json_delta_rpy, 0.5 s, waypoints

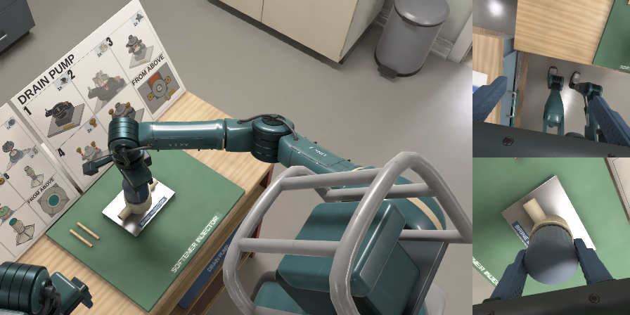R 566 -120 105, 0 0 -100, 95 -30 0, 58. L 384 228 322, -1 0 -100, 0 -100 0, 110. Base. Camera 59 265 1208, 28 -46 -84, -81 -59 5

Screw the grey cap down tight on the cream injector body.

{"right": {"position": {"x": 0.2, "y": -1.4, "z": -0.1}, "rotation": {"roll": 0.0, "pitch": 0.0, "yaw": -20.7}, "grip": 0.47}, "left": {"position": {"x": -0.4, "y": -0.4, "z": 0.3}}, "base": {"forward": -0.2, "left": 0.0, "turn_left": 0.0}}
